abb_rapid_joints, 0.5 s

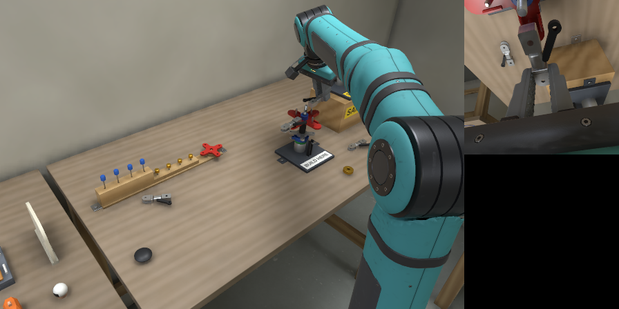R joints 37 1 94 -19 72 58, 544 -451 1024, 0 -38 -92, 100 -2 1, 17. Camera -1 378 1499, 60 -54 -59, -66 -76 2
MoveAbsJ [37.1,0.8,93.9,-18.7,72.1,58.0], vmax, fine, tool0;
g_MoveTo 17.1;

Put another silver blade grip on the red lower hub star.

MoveAbsJ [37.3,1.2,96.4,-18.9,69.8,59.2], vmax, fine, tool0;
g_MoveTo 0.3;
